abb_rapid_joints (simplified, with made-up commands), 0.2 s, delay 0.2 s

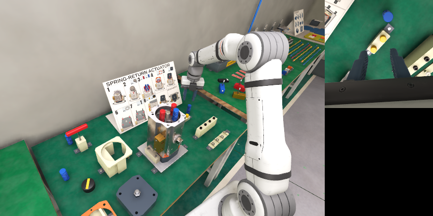R joints 19 31 93 0 57 16, 595 -179 888, -1 1 -100, -57 -82 0, 38. Torso joints 393. Base. Camera 59 390 1451, 61 -46 -65, -54 -84 8
MoveAbsJ [18.6,31.0,92.9,0.2,56.8,16.3], v10, fine, tool0;
g_MoveTo 37.7;
Set_torso [392.7];
Set_base [0.0,0.0,0.0];

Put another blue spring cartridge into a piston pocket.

MoveAbsJ [21.8,39.2,86.2,0.0,54.9,13.2], v200, fine, tool0;
